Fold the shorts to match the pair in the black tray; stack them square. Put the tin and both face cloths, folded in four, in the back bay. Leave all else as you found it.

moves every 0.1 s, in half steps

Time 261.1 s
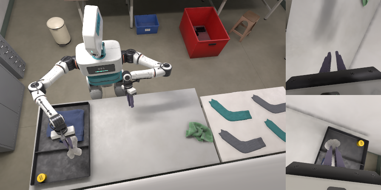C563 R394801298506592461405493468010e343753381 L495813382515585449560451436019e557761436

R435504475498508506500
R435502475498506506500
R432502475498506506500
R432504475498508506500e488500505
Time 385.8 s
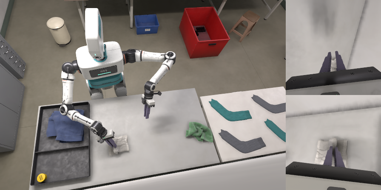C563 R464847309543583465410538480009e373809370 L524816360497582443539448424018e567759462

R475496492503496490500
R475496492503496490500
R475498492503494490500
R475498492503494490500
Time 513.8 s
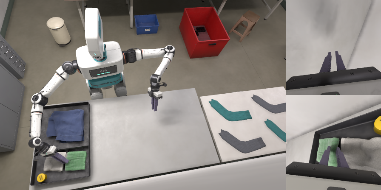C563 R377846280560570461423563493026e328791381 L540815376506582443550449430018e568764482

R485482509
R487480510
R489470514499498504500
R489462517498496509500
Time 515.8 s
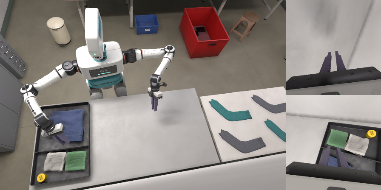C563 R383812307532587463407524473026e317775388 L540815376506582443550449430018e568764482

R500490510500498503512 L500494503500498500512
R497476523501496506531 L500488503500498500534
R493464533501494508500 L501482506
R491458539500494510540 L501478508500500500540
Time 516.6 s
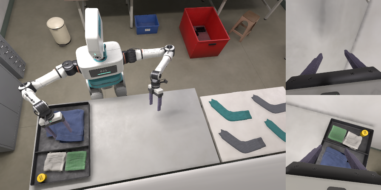C563 R381796322522591465407509465107e316770389 L540806378506582443551449431105e567764484

R493454543500492513500 L502476507
R491456542500492513511 L502476507500500500513
R493464533501494511500 L501480506
R495472525502496507500 L501486506
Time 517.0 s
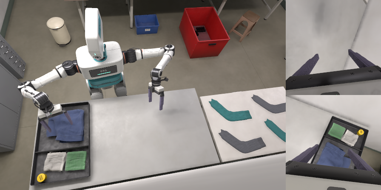C563 R379787330516593466408501461128e317767389 L541801380506582443551449431128e567763484

R499484514500498503500 L500492503
hold
hold
hold
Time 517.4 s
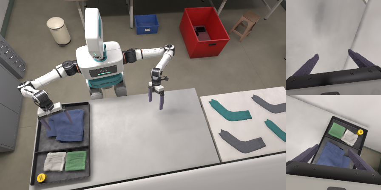C563 R379786331516593466408501460128e317766388 L541801380506582443551449431128e567763485

hold
hold
hold
hold
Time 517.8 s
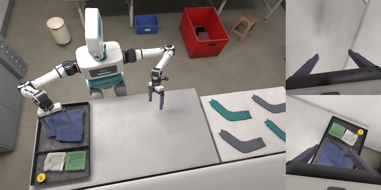C563 R379786331516593466408501460128e317766388 L541801380506582443551449431128e567763485

hold
hold
hold
hold
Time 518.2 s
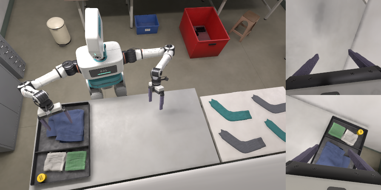C563 R379786331516593466408501460128e317766388 L541801380506582443551449431128e567763485

done
